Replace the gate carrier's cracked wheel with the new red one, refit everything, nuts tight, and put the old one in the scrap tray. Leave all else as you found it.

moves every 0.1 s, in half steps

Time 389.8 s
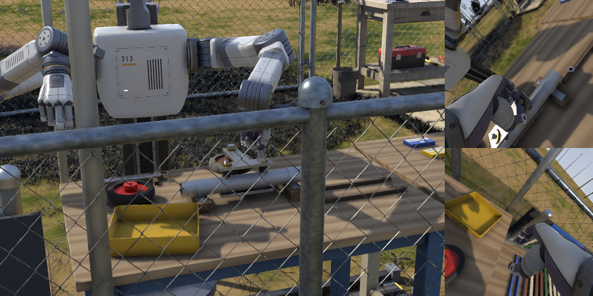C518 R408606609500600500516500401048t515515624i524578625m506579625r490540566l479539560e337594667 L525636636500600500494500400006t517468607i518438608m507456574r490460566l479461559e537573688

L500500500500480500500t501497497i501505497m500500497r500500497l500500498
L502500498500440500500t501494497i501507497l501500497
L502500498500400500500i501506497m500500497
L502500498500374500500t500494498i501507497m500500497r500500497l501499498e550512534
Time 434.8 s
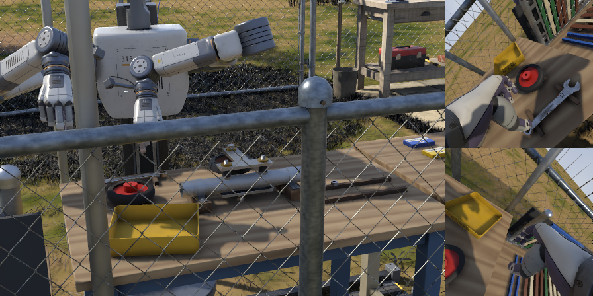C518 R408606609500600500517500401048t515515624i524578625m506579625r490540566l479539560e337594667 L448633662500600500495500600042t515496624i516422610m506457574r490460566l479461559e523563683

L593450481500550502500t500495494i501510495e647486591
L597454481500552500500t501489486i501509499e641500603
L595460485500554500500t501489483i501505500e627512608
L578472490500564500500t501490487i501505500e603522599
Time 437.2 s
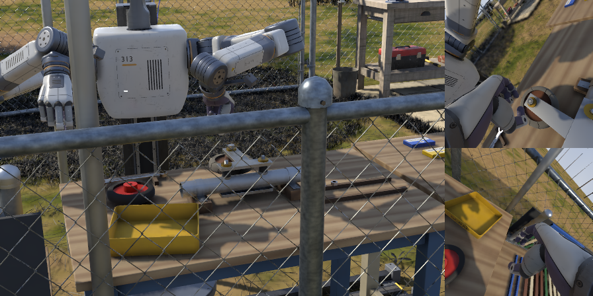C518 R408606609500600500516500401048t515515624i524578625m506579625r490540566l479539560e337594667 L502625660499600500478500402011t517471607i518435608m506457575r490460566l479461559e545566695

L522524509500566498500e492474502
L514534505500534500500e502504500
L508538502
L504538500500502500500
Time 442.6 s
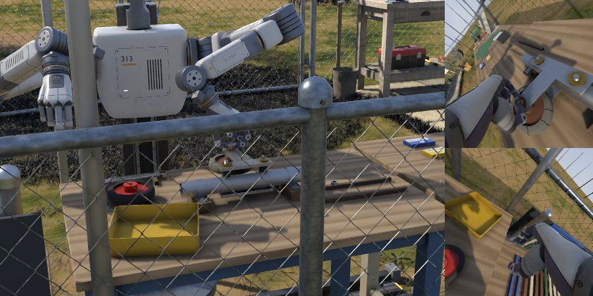C518 R408606608500600500516500401048t515515624i524578625m506579625r490540566l479539560e337594667 L506636661500600500400500505007t518469606i518439608m506455563r490458556l478458551e545557699

L504502500500626500500t500504500
L504500500500632500500e576502588
L502500498500634502500m500500501
L502500498500630502500t500499500m500501505r500502503l500501501e586528620
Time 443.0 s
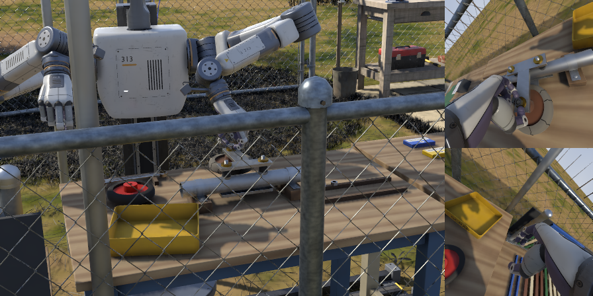C518 R408606609500600500516500401048t515515624i524578625m506579625r490540566l479539560e337595667 L506636661500600501440499580012t518472606i518436608m506455563r490458556l478458551e558558714

L502500498498626500500i500499500m500502507r500501506l501502505
L502498498498616500500i499499500m500501507l500502503
L500498496498604502500m500500505r500500504l501502503e542538586
L500500496500590502500m500500503l501501503
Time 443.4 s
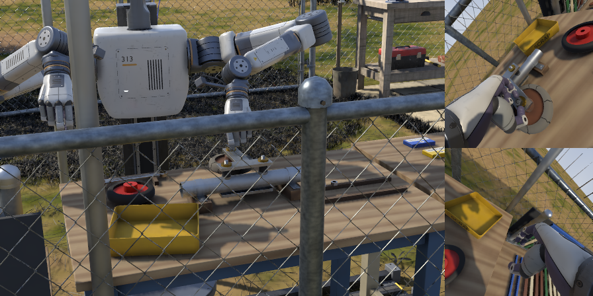C518 R408606609500600500516500401048t515515624i524578625m506579625r490540566l479539560e337594667 L506636660501600501510499599011t518471607i517435608m506456571r490460562l478461555e570565735

L500500496500582502500m500500502r500500502l501501503
L500500496500580502500m500500502r500500502
L500498496498578502500r500500502l500500502e511540511
L500500498498578502500r500500502e510554500
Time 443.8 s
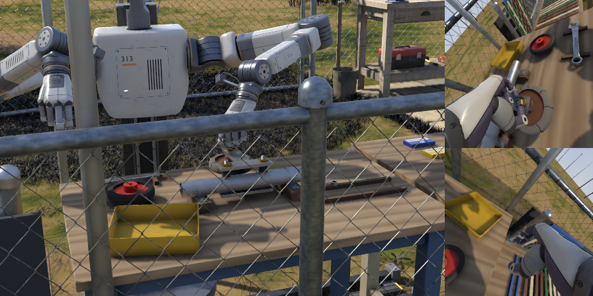C518 R408606609500600500516500401048t515515624i524578625m506579625r490540566l479539560e337594667 L506636660500600500558500581010t518471607i517435608m506457573r490460565l479461558e573569740

L502500498498580500500m500500501l500500502e507558488
L500500498500588500500e501554470
L498500498500598500500e494558452
L496502500500610500500e483550431
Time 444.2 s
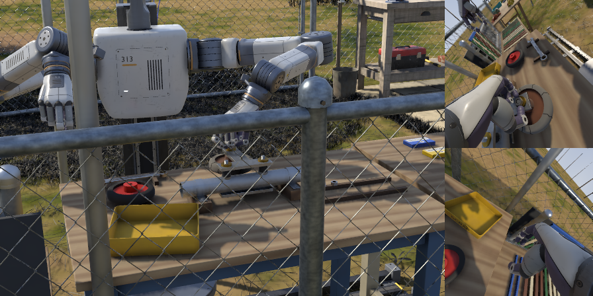C518 R408606609500600500516500401048t515515624i524578625m506579625r490540566l479539560e337595667 L506636660500600500590499543010t518471607i517435608m506457574r490460566l479461560e573580735

L496500500500620500500
L496500500500628500500
L494500500500634500500
L496500500500634500500e439498395
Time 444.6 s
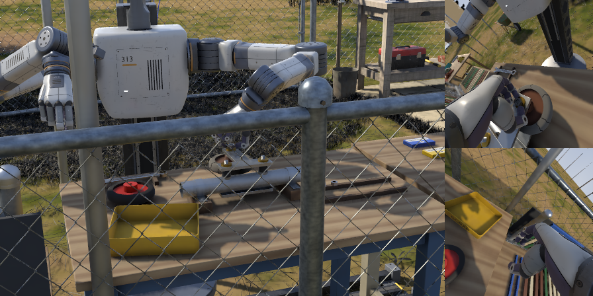C518 R408606609500600500516500401048t515515624i524578625m506579625r490540566l479539560e337594667 L505636660500600500593500464010t518471607i517435608m506457574r490460566l479461560e566585718

L496500500500636500500e433484401
L498500502500632498500
L498500502500632496500e434454429
L500500502498634496500e433420441
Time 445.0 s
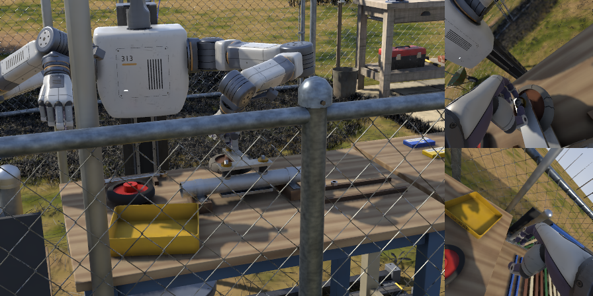C518 R408606609500600500516500401048t515515624i524578625m506579625r490540566l479539560e337594667 L505636660499600500521500402010t518471607i517435608m506457574r490460566l479461560e554582701

L502498502498634496500e436400457
L502498504500616498500e453428474
L502498502502570498500
L504500500500526500500
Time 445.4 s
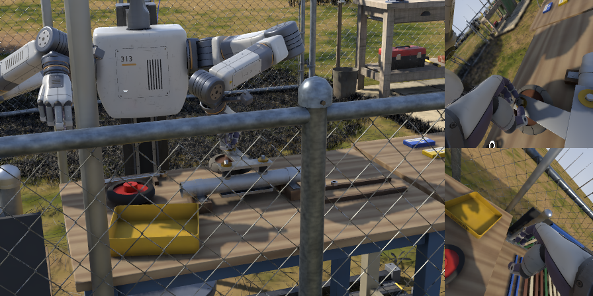C518 R408606609500600500516500401048t515515624i524578625m506579625r490540566l479539560e337594667 L505635661500600500458500409010t518471607i517435608m506457574r490460566l479461560e545569695

hold
hold
L498498500500508500500t500497500i501504500
L498498500500516500500t500495500i501505500
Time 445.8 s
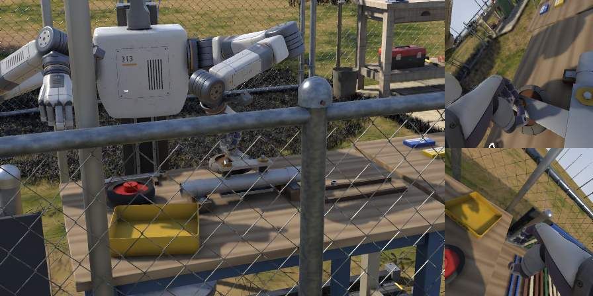C518 R408606609500600500516500401048t515515624i524578625m506579625r490540566l479539560e337594667 L505636661500600500455500411008t518470607i518436608m506457574r490460566l479461560e545569695

L498500500500516500500i501505500
L500502500500506498500t499498500i500505500
L500500500500494498500t500501499i500502499
L500500500500482500500t500498497i501504497m500500498r500500498l500499498
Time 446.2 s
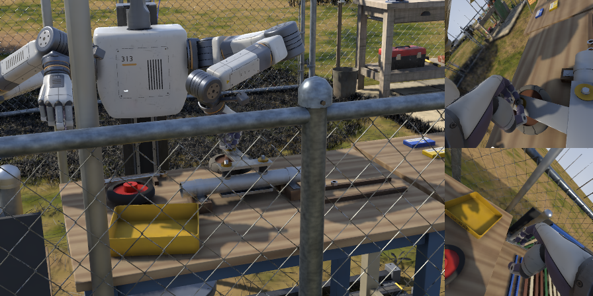C518 R408606609500600500516500401048t515515624i524578625m506579625r490540566l479539560e337594667 L505635661500600500451500413005t518468607i518439609m506457574r490460566l479461560e544568695

L500502498500446502500t500495496i501506496m500500497r500500497l501500497
L500502498500406500500t500494497m500500497e523510517
L500500496500380500500t501494498i501507497m500500497r500500497l501499497
L500500498500376500500m500500497r500500497l501499498e544506540
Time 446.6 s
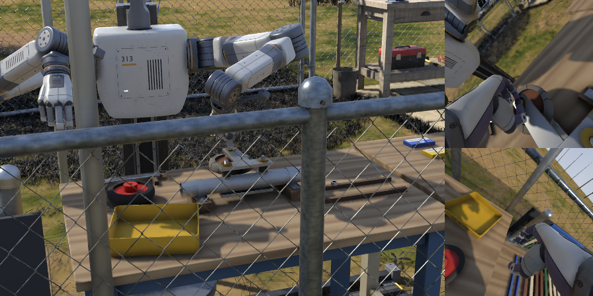C518 R408606609500600500516500401048t515515624i524578625m506579625r490540566l479539560e337594667 L505636660500600500512500401004t518467606i518439607m506457570r490460562l479460556e548570697

L502500498500376502500m500500497l500500498
L502500498500378500500m500500497r500500497l500500498e559502567
L502500498500376500500
L504500498500374500500m500500497r500499497l500499498e562498589
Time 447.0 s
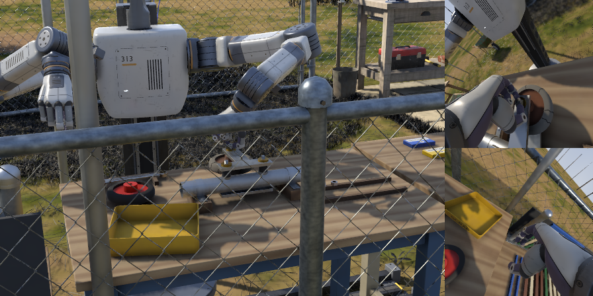C518 R408606609500600500516500401048t515515624i524578625m506579625r490540566l479539560e337594667 L505636660501600500581500441004t518468606i518440607m506457567r490460559l479460553e559571709

L504500498498374500500
L504500500498376500500e553494602
L504500500498378500500t500494497m500499498r500499498l500499498
L504500500498382502500e532486591
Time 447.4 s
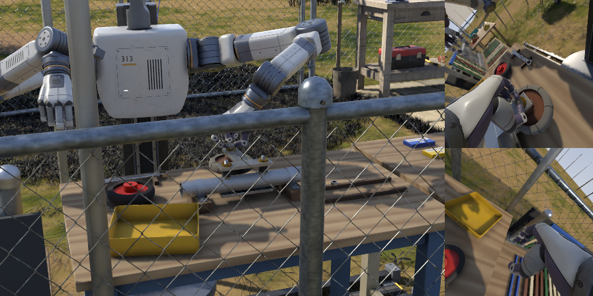C518 R408606609500600500516500401048t515515624i524578625m506579625r490540566l479539560e337594667 L506635660501600500598499518005t518467606i518440608m506456564r490459557l478459552e569571727

L504500500498396502500
L504500502500410500500m500499499r499498499
L502500502500422500500
L502500502500426500500e503488526
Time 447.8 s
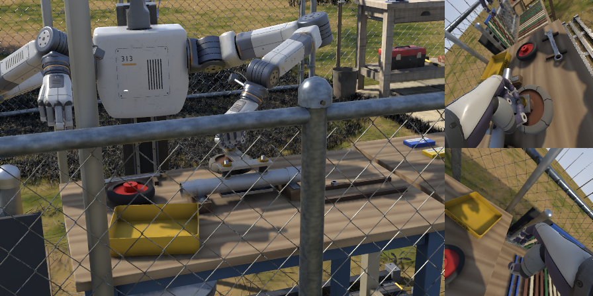C518 R408606609500600500516500401048t515515624i524578625m506579625r490540566l479539560e337594667 L506635660500600500571500570005t518467606i518439608m506455563r490457556l478458551e572567738

L502502502500426500500e505506516
L502502502502424500500e506522504
L502502502502420500500e506532492
L502500502500412500500e501536474
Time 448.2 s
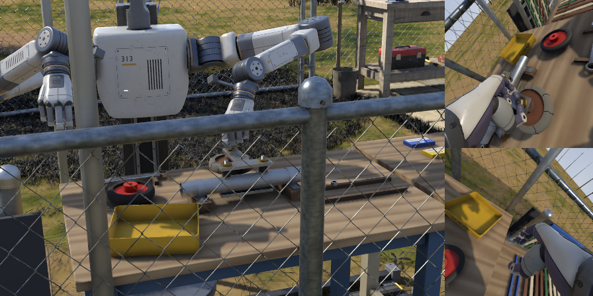C518 R408606609500600500516500401048t515515624i524578625m506579625r490540566l479539560e337594667 L506635660500600501528499596005t518467606i518439608m506455563r490457556l478458551e573570740

L502500502500404500500e492532450
L500500502500392500500
L500500502500384500500
L498500502500376498500e440464379
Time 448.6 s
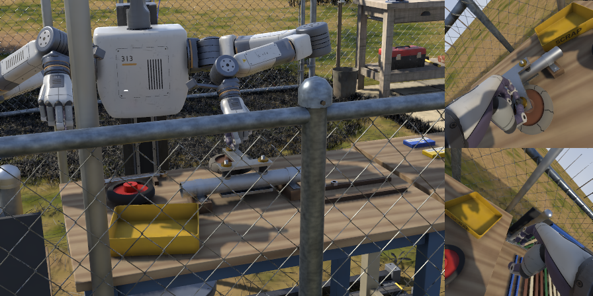C518 R408606609500600500516500401048t515515624i524578625m506579625r490540566l479539560e337594667 L506635661499600500459500591005t518467606i518439608m506455563r490457556l478458551e569573727

L498500502500374498500e426460377
L498500502500374498500e420466388
L498500502502374500500e417460406
L498502502502374500500e410440422
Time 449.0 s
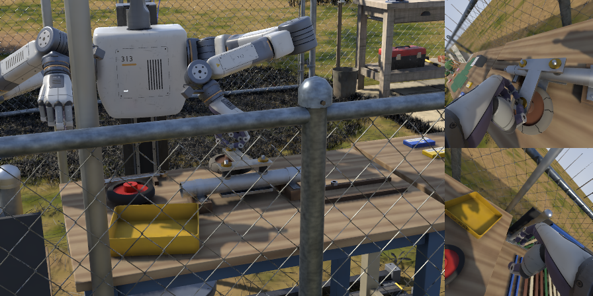C518 R408606609500600500516500401048t515515624i524578625m506579625r490540566l479539560e337594667 L506635661500600499409500541005t518467606i518439608m506455563r490457556l478458551e555566706

L498500500502376500500e417438442
L498500500502408500500
hold
hold
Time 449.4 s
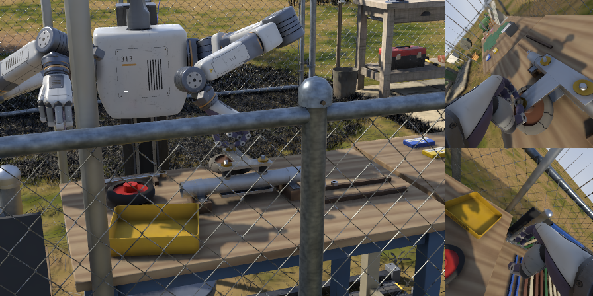C518 R408606608500600500516500401048t515515624i524578625m506579625r490540566l479539560e337594667 L505635661500600500402500482005t518467606i518439608m506455563r490457556l478458551e544559698

L500500500500500500500
hold
hold
L500502500500506500500t500497499i501505498
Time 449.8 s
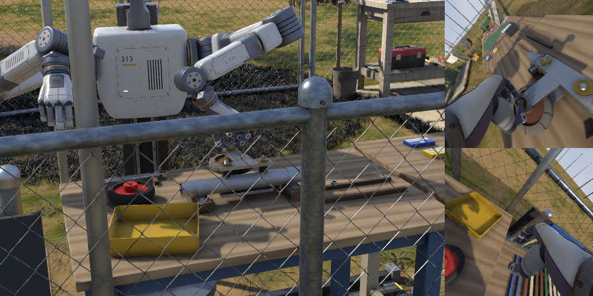C518 R408606609500600500516500401048t515515624i524578625m506579625r490540566l479539560e337594667 L505635661500600500402500482005t518467606i518439608m506455563r490457556l478458551e544559698

L502502500500518500500t500499500i500501500
L502502500500558502500t500502500i500498500e519488523
L504502500500598502500t500504501i500496500
L504502500500626500500i500497500e563490569
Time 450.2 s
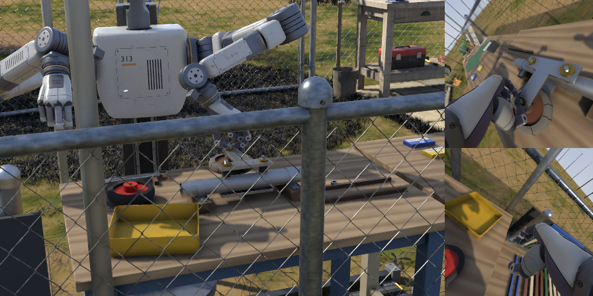C518 R408606608500600500516500401048t515515624i524578625m506579625r490540566l479539560e337594667 L506636661500600500401500516008t518469606i518437608m506455563r490457556l478458551e548557702

L504500500500632500500t500502500
L502500498500634500500e585516606
L502500498498632500500i500499500m500501503r500502502l500501502
L502500498498626500500m500502507r500501504l500501503e576538620
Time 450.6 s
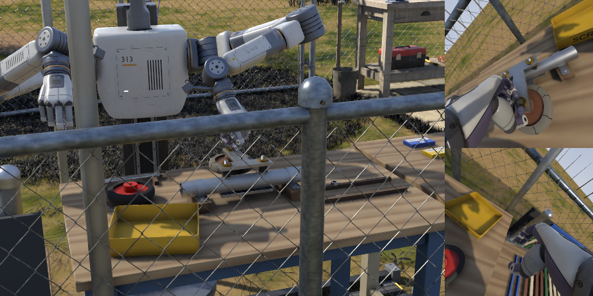C518 R408606609500600500517500401048t515515624i524578625m506579625r490540566l479539560e337595667 L506636661500600501448499585011t518471606i518436608m506455563r490457556l478459551e562560720

L502500498498618502500m500502507r500502507l501502506
L500498496498604502500m500501507
L500498496498592502500m500500505r500500504l500500502e527526565
L500500496500586502500r500500502l500500502
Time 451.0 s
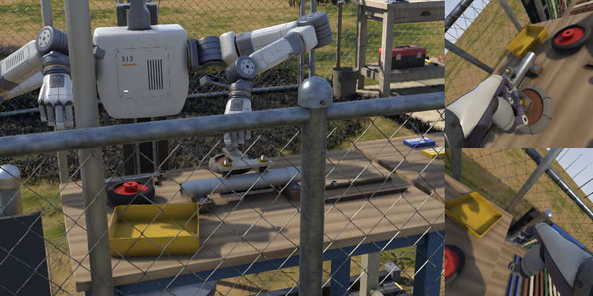C518 R408606609500600500516500401048t515515624i524578625m506579625r490540566l479539560e337594667 L506636660501600500524500597010t518471606i518435608m506457573r490459563l478460556e572567737

L500500496500582502500r500500502
L500498496498578502500l501501503e511534511
L500498498498578500500m500500501r500500502l501500502e510550500
L502500498500580500500r500501501e507558486
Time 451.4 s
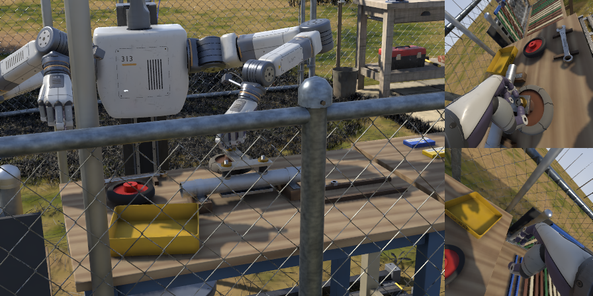C518 R408606609500600500516500401048t515515624i524578625m506579625r490540566l479539560e337594667 L506635660500600500564500577010t518471606i518435608m506457574r490459565l479461559e573572740

L500502498500588500500r500501501e500558468
L498500498500598500500e491554448
L496502500500612500500
L496500500500622500500
